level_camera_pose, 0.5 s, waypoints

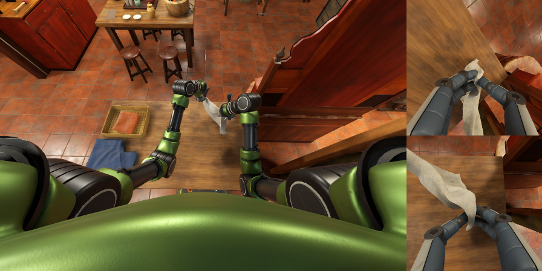R 137 651 416, 12 92 36, 99 -14 1, 0, tips 0 -14 145, 12 1 147, -12 3 146. L -2 651 542, 16 95 28, 68 -31 66, 0, tips 0 13 143, 12 -1 146, -12 -2 146. Base. Head 0 66. Camera 1740, 0 91 41, 100 0 0
R534663354512592536599486501000t500500500i500500500m500500500 L499663386516595528568469566000t500500500i500500500m500500500 B500500500 E500500

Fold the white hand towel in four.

R533660356513591538599486500000t500534480i500473483m500476485 L497660387517594529566467567000t500473484i500523486m500524485 E501500
